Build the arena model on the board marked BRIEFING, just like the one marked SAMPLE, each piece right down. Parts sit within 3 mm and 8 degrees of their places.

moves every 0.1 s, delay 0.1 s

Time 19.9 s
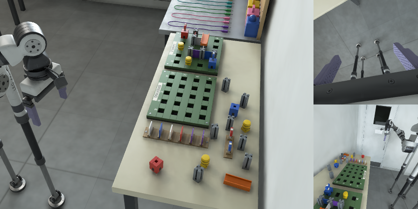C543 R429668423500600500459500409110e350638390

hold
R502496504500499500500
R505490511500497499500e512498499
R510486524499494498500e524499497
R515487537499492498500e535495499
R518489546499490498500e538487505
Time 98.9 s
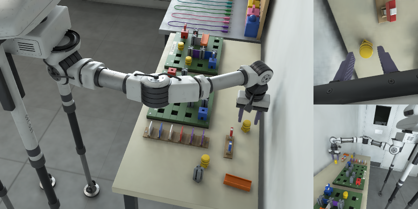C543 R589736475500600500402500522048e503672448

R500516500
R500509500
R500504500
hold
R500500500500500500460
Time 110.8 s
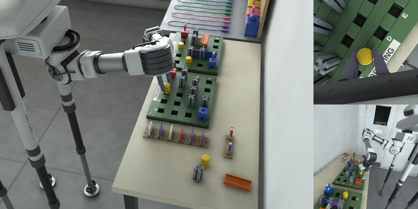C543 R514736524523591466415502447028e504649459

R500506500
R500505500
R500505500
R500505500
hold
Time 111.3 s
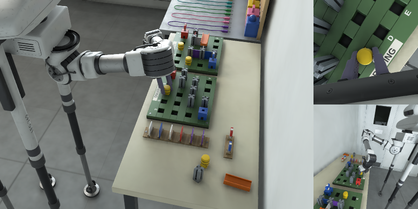C543 R514739524524591466416502447028e505651460

hold
R500500500500500500500
hold
hold
hold
R501501500500500500513
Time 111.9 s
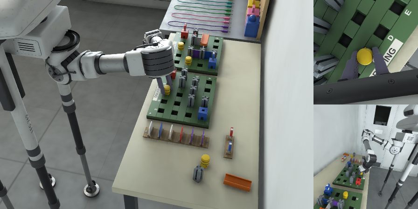C543 R514739524524591466416502446028e505651460

R500502500
R500503499
hold
R498503498500501501500
hold
hold
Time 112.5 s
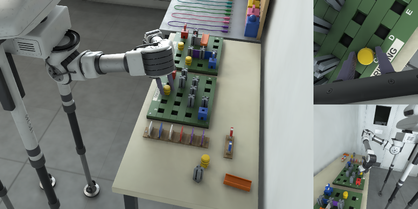C543 R514739524524591466415502447040e505651460

R499502499
hold
R498493499
R498481499
R499470499e494494490
R500465499e495500487
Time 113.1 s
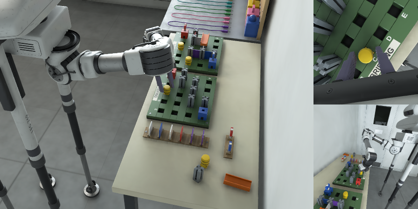C543 R514732524523591466415502447041e503648458

R502474492502498501500e491501479
R504487483504496503500
R507496469505495504500
R510499457505494505500
R512500449505495504500
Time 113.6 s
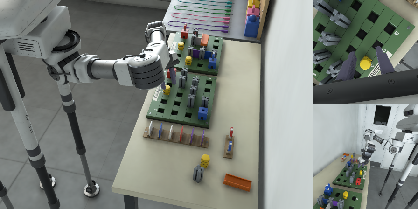C543 R517725511520594474419501441041e493650439

R512500447504496503500
R512500447503496503500
R512500447503497503500
R512500447503497503500
R512500448502497503500
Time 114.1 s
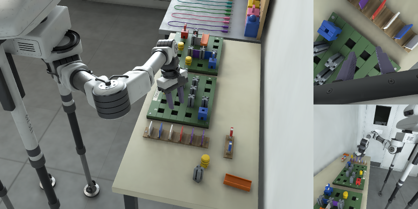C543 R523725483516597483423501436041e469654415

R512500448502497503500
R512500447503497503500
R512500447503497503500
R511500447502497503500
R511500448502497503500
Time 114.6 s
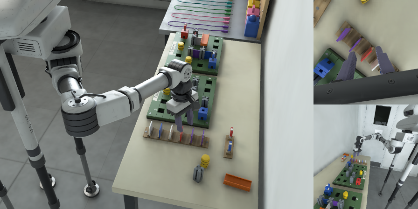C543 R530725454511599489427500432041e451658406

R512500448503496503500
R512500447503496503500
R511500448503496504500
R510500452503496504500
R509500458503495505500
